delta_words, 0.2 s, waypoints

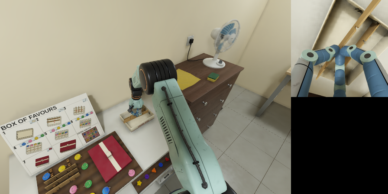R -62 694 623, -4 100 -3, -61 0 80, 0, tips 0 -8 147, 5 5 146, -6 5 146. Base. Camera 779, 0 65 76, 100 0 0

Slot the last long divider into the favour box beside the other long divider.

R down 1 away 1 tipaway 0 open 5t500515491i483488487m517489488 B500500500
